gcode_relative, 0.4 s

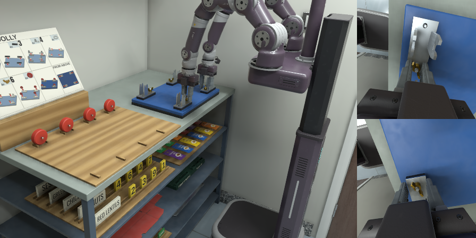R 440 -113 65, 1 0 -100, 100 -2 1, 41. L 442 97 64, 0 0 -100, 100 -1 0, 22. Base. Camera -250 1433 634, 44 -80 -42, -86 -50 5

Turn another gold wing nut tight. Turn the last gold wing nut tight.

T1 G91 G1 X-0.3 Y-0.5 Z-0.8 A0.4 B0.1 C-48.4 S10.4
T2 G91 G1 X-0.4 Y0.2 Z0.2 A-0.1 B0.0 C-48.5 S10.4
